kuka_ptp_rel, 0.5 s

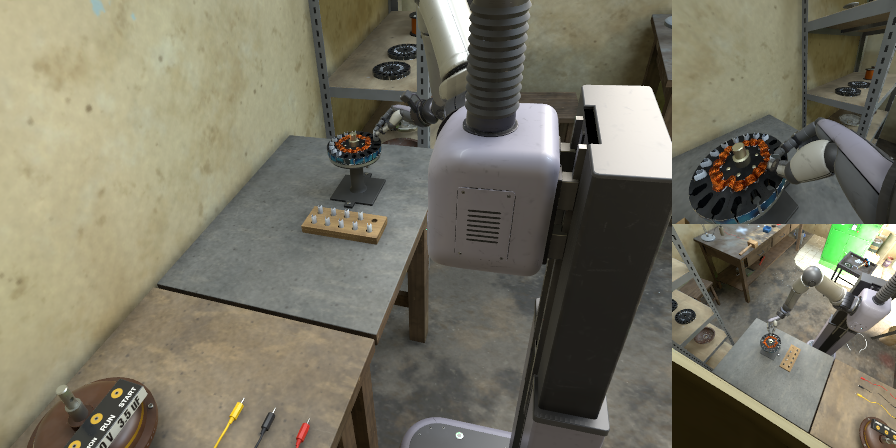R joints 149 43 -61 119 -55 63 81, 338 -498 971, 75 30 -60, 39 -92 2, 0, tips 13 32 104, 13 49 105, 6 38 53, -8 36 47. Torso joints 817. Base. Camera 27 625 1586, 30 -73 -61, -95 -30 -11

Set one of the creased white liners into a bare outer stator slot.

PTP_REL {A1 -0.40, A2 0.70, A3 0.60, A4 -0.39, A5 0.31, A6 -0.07, A7 -0.55}
